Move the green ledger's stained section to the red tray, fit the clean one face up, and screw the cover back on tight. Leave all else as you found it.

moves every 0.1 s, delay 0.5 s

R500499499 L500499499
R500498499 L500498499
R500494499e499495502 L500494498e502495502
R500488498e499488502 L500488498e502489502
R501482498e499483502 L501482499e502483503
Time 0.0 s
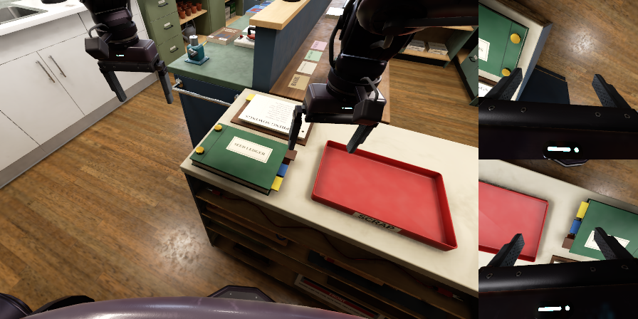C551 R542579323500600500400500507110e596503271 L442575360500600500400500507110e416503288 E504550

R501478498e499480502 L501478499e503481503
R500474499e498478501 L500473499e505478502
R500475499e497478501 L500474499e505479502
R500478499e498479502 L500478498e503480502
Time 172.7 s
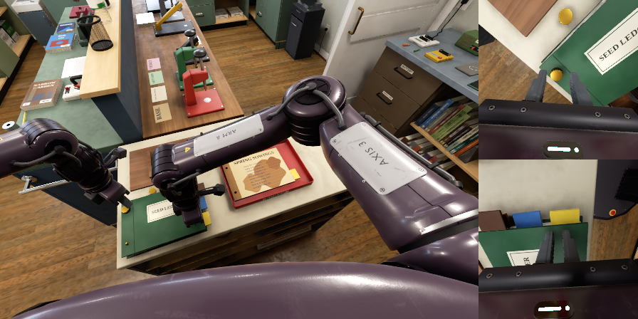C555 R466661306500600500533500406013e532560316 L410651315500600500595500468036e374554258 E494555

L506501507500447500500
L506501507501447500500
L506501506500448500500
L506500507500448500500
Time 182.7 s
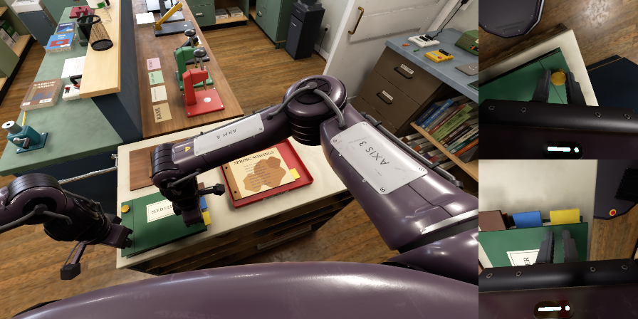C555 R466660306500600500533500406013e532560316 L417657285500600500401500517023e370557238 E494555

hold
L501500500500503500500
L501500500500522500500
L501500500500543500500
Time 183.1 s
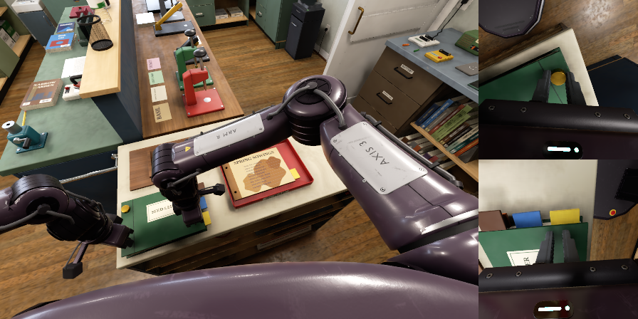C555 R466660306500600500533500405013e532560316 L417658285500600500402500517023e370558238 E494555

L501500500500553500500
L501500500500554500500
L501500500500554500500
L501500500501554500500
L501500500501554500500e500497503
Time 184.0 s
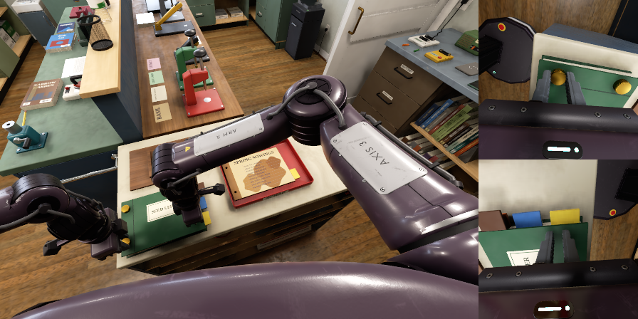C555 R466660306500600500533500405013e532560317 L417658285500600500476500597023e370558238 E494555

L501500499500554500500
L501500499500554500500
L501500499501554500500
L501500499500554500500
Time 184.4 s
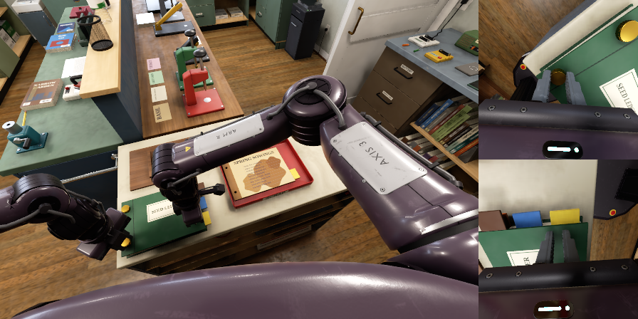C555 R466661306500600500533500405013e532560316 L417659285500600500555500584023e370557238 E494555

L501500499500554500500
L501500499500554500500
L501500499500554500500
L501500499500554500500e499497504
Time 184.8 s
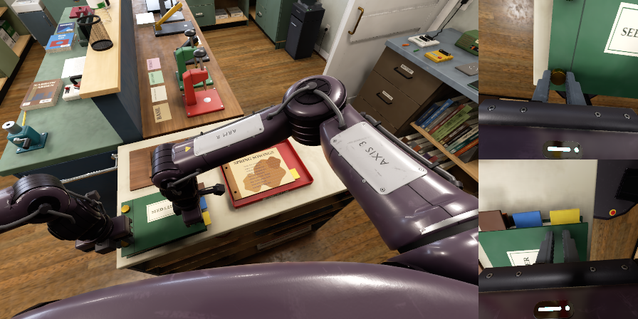C555 R466661306500600500533500405013e532560316 L417659285500600500599500517023e370557238 E494555

L501500499500554500500
L501500499500554500500
L501500499500554500500
L501500499500554500500
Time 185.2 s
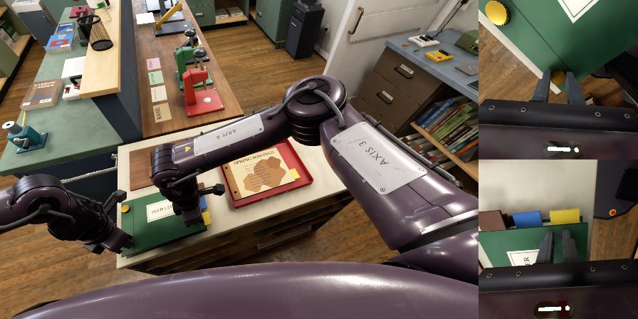C555 R466661306500600500533500405013e532560316 L417659285500600500579500439023e370558238 E494555

L501500499500550500500
L501500500500531500500
L501500500500511500500
hold
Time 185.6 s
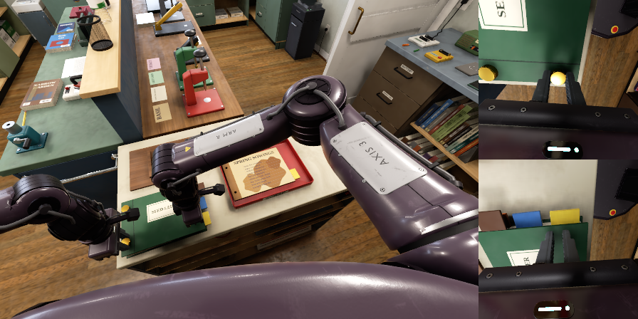C555 R466661306500600500533500405013e532560316 L417659285500600500509500400023e370557239 E494555

hold
L501500500500500500510
L501500500500500500508
hold
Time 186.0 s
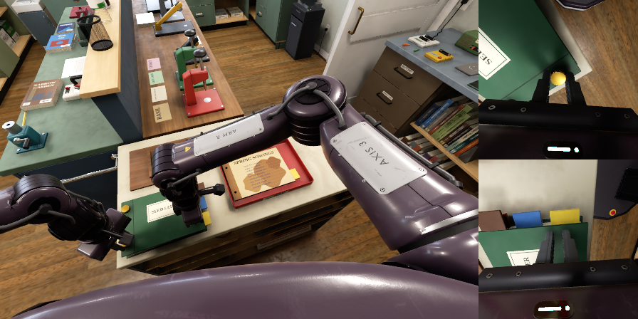C555 R466661306500600500533500405013e532560316 L417659285500600500462500408023e370557239 E494555

hold
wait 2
L501499498500496500500
L501499498500475500500
L501499499500453500500
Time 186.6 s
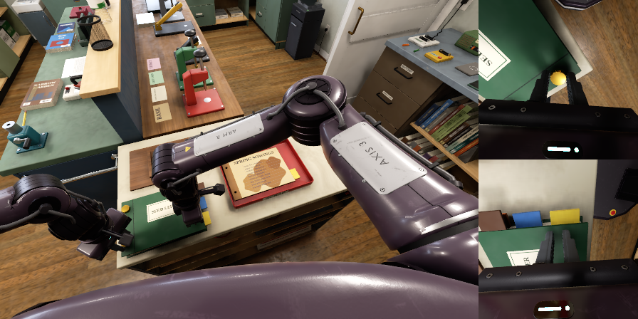C555 R466661306500600500533500405013e532560316 L417659286500600500462500408031e370557239 E494555

L501499500500443500500
L501499500500442500500
L501500499500442501500
L500500499500441501500
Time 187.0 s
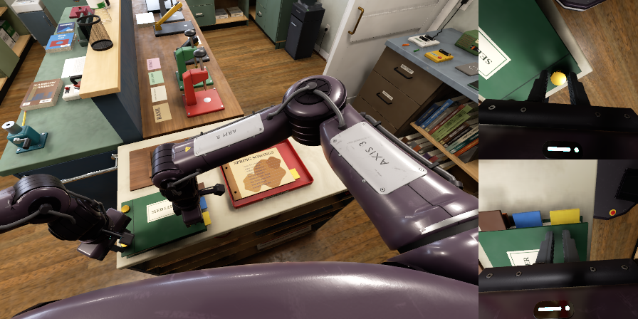C555 R466661306500600500533500405013e532560316 L417659285500600500477500403031e370557239 E494555

L501499499501441500500e499497502
L501499499501442500500
L501499500500442500500
L501500499500441500500
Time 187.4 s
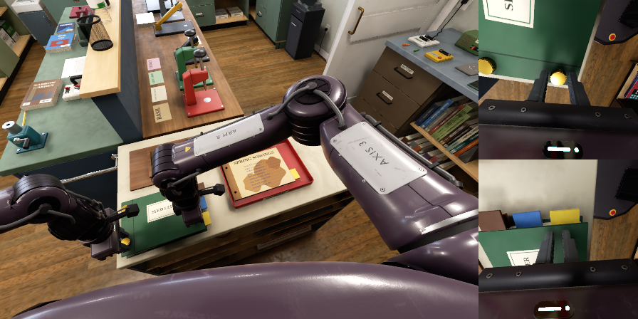C555 R466661306500600500533500405013e532560316 L417659285500600500560500420031e370558239 E494555

L501499499500441500500
L501499499500442500500
L501500499500442500500
L501499500500441500500
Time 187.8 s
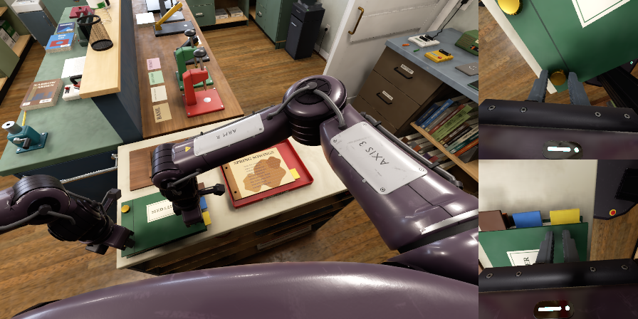C555 R466661306500600500533500405013e532560316 L417659285500600500600500496031e370557239 E494555

L501499500500441500500
L501500499500442500500
L501499499500442500500
L501499499500441500500
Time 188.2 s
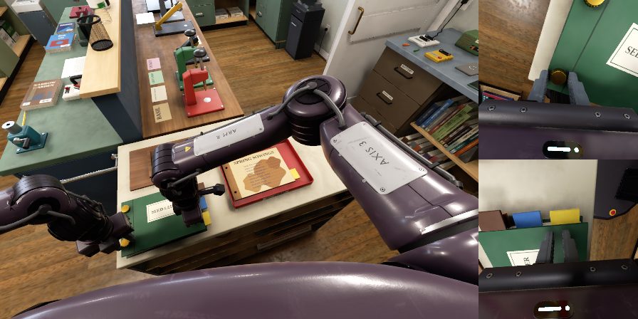C555 R466661306500600500533500405013e532560316 L417659285500600500566500575031e370557238 E494555

L501499499500441500500e499498503
L501500499500442500500
L501499500500442500500
L501500499500441500500
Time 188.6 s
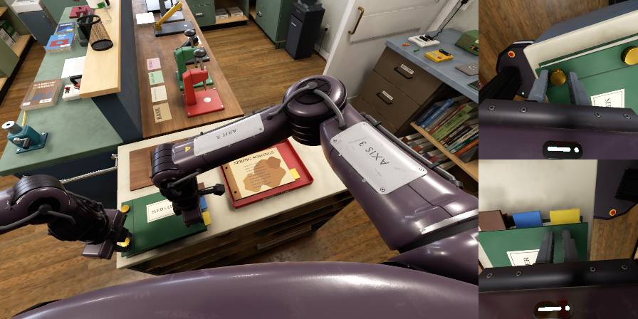C555 R466661306500600500533500405013e532560316 L417659285500600500483500598031e370558238 E494555

L501499500500441500500
L501499499500442500500
L501499499500442500500
L501499499500445500481
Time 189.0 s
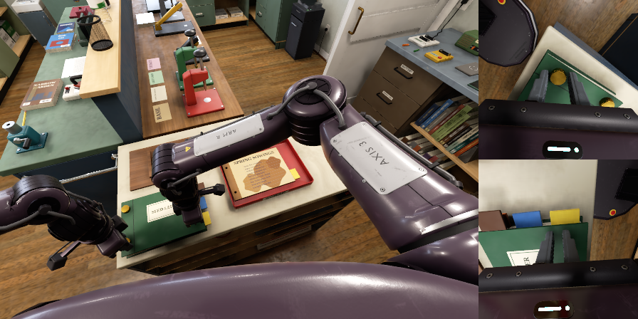C555 R466661306500600500533500405013e532560316 L417659285500600500413500548031e370558238 E494555

L501500499500466500500
L501500500500488500500
L501499500
hold
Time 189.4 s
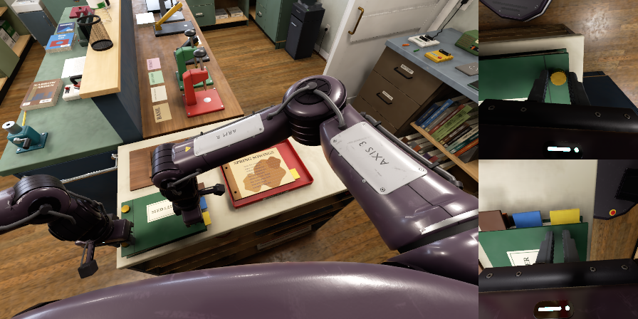C555 R466661306500600500533500405013e532560316 L417659285500600500407500462031e370558238 E494555

hold
L501499500500504500500
L501499500500525500500
L501499500500547500500
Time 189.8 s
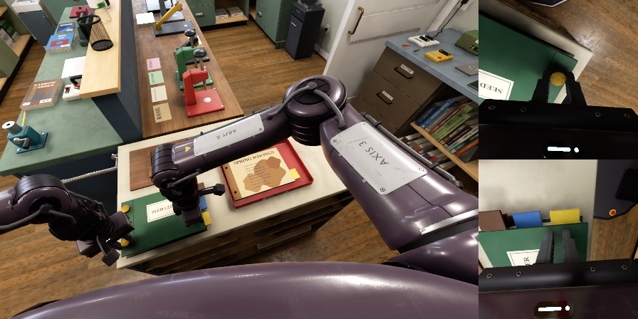C555 R466661306500600500533500405013e532560316 L417659285500600500423500436023e370558238 E494555

L501499500500557500500e499498501
L501499500500558500500
L501499500500558500500
L501499500500559500500
L501499500500559500500
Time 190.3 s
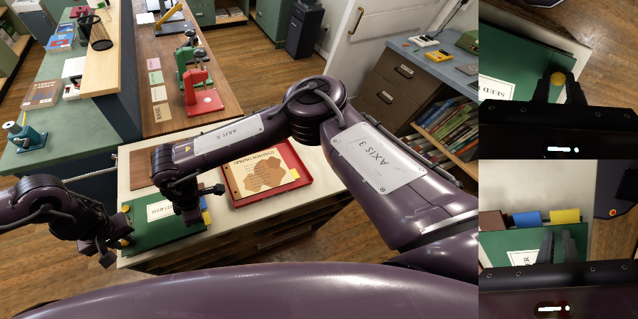C555 R466661306500600500533500405013e532560316 L417659285500600500409500458023e370558239 E494555

L501499500500558500500
L501499500500558500500
L501499499500559500500e499497502
L501499499500559500500
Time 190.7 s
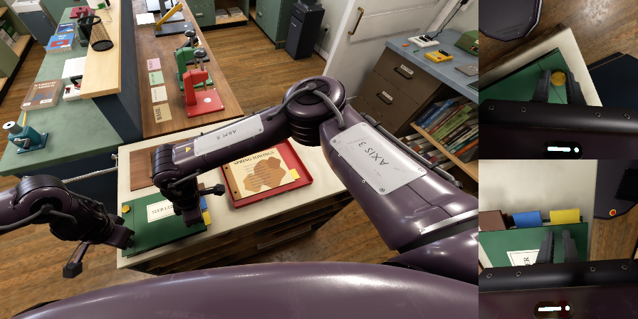C555 R466661306500600500533500405013e532560316 L417659285500600500410500544023e370558239 E494555

L501499499500558500500
L501499499500558500500
L501499499500559500500
L501499499500559500500
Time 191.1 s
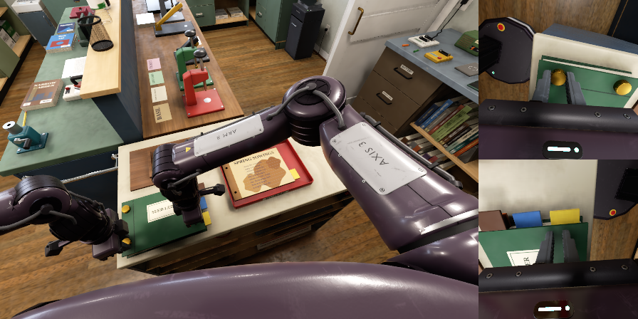C555 R466661306500600500533500405013e532560316 L417660285500600500478500597023e370558239 E494555

L501499499500559500500
L501499499500559500500
L501499499500558500500
L501499499500558501500
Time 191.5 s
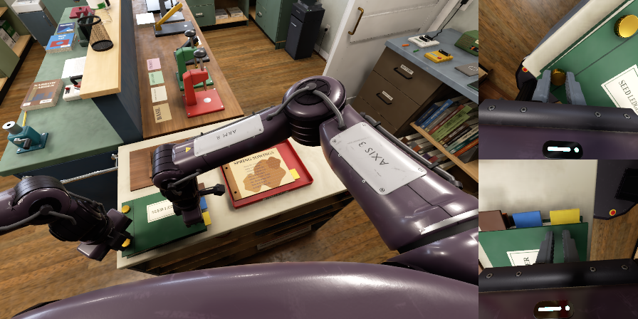C555 R466661306500600500533500405013e532560316 L417660285500600500562500579023e370558238 E494555

Re498502500 L501499499500559501500e500497504
L501499499500559500500
L501499499500559500500
L501499499500558500500
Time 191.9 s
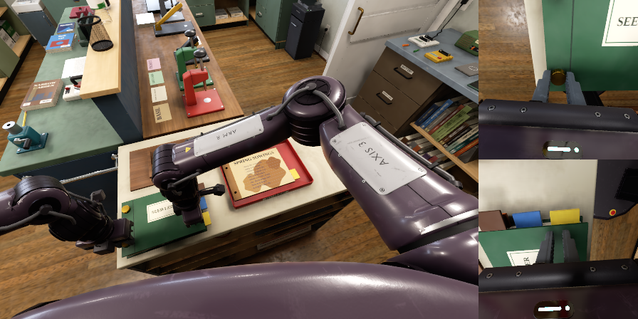C555 R466661306500600500533500405013e532560316 L417660285500600500600500501023e370558238 E494555

L501499499500558500500
L501499499500559500500
L501499499500555500500
L501499499500534500500
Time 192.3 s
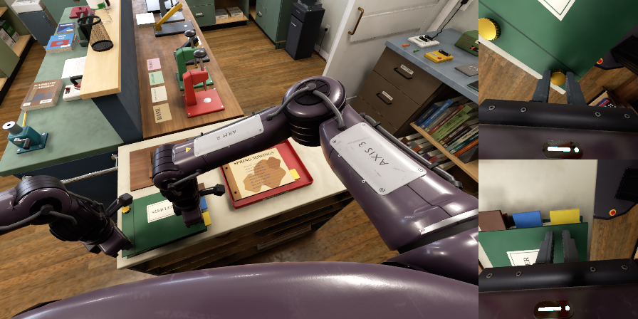C555 R466661306500600500533500405013e532560316 L417660285500600500564500423023e370558239 E494555

hold
L501499500500502500500
hold
hold
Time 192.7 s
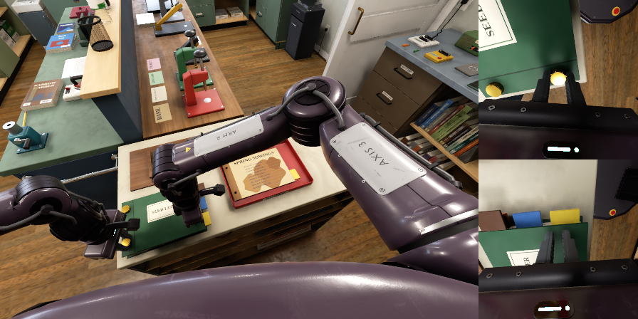C555 R466661306500600500533500405013e532560316 L417660285500600500481500402023e370558239 E494555

hold
hold
hold
hold
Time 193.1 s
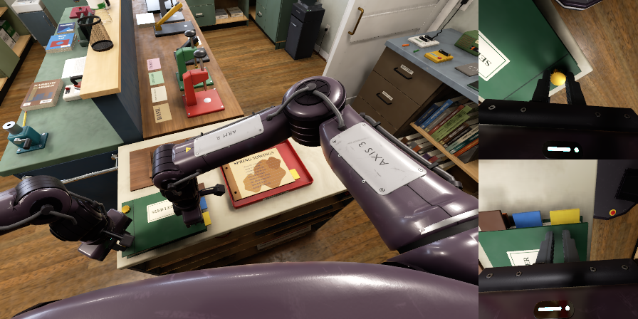C555 R466661306500600500533500405013e532560316 L417660285500600500462500408023e370558239 E494555

hold
L501499500500500500510
L501499500500500500508
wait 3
L501499499
L501499499500486500500
L501499499500463500500
L501500499500447500500
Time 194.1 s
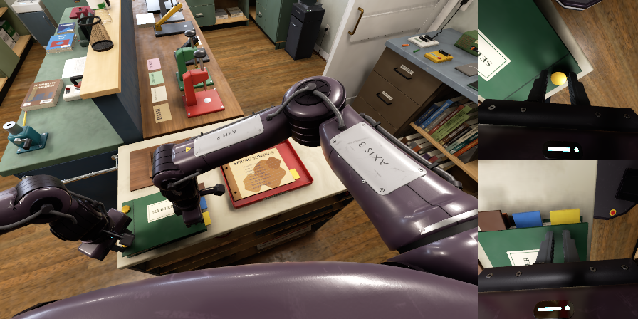C555 R466661306500600500533500405013e532560316 L417660286500600500462500408031e370558239 E494555

L501499499500442500500
L501499499500441500500
L501499499500441500500
L501500499500442501500
L501499500500442501500
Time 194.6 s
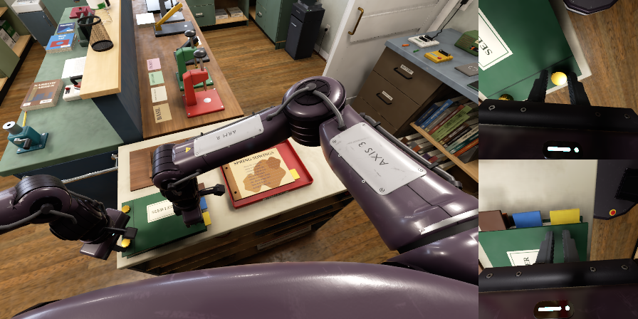C555 R466661306500600500533500405013e532560316 L417660285500600500497500400031e370558239 E494555

L501499500500441500500
L501499499500441500500
L501500499500442500500
L501500499500442500500e499498502
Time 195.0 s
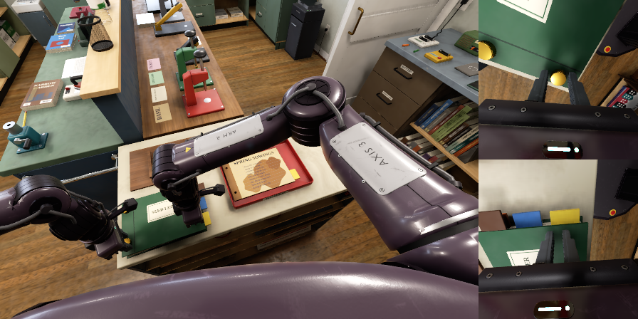C555 R466661306500600500533500405013e532560316 L417660285500600500576500435031e370559238 E494555

L500499499500441500500
L501499500501441501500
L501500499500442500500
L501499500500442500500
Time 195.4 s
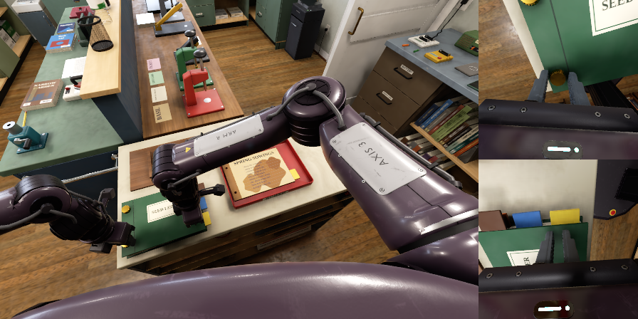C555 R466661306500600500533500405013e532560316 L417660286500600500598500519031e370559238 E494555

L501499499500441500500
L502499499500442500500
L501499499500442500500
L501499499500441500500
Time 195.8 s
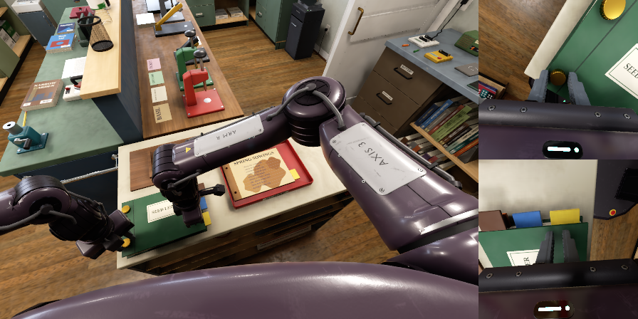C555 R466661306500600500533500405013e532561316 L417660286500600500547500588031e370559238 E494555

L501500499500441500500
L501499500500442500500
L500499500500442500500e499498503
L500499499500441500500
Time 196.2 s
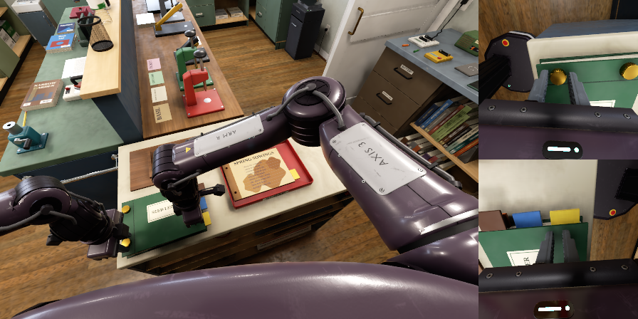C555 R466661306500600500533500405013e532561316 L417660286500600500461500592031e370559238 E494555

L501499500500441500500
L501500499500442500500
L501500499500455500481
L501499499500478500500
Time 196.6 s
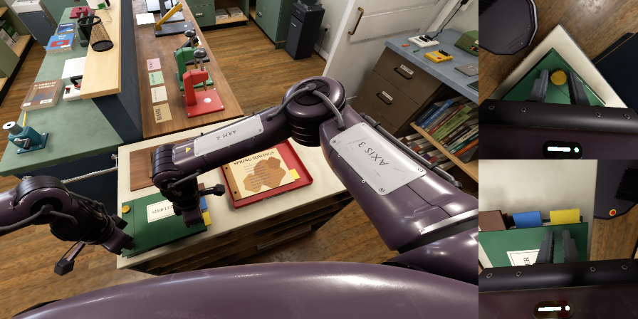C555 R466661306500600500533500405013e532561316 L417660286500600500404500528031e370559238 E494555

hold
hold
hold
hold
